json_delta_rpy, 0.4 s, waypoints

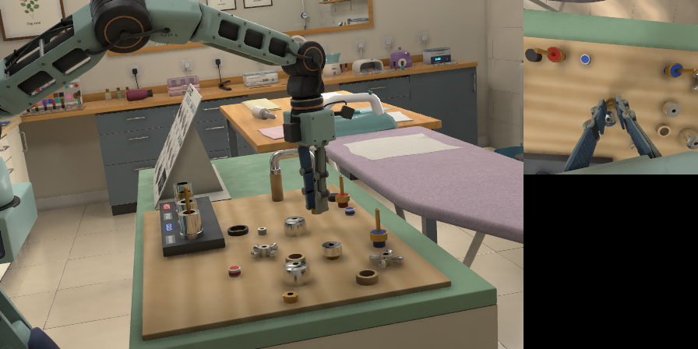R 662 -5 73, 1 -1 -100, 33 -95 1, 22. Base. Camera 365 -1171 436, 16 96 -24, 98 -19 -10

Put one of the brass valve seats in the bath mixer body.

{"arm": {"position": {"x": -97.7, "y": 103.4, "z": 41.0}, "rotation": {"roll": 0.3, "pitch": 0.3, "yaw": 0.0}, "grip": 0.09}, "base": {"forward": -0.1, "left": 0.2, "turn_left": 0.0}}
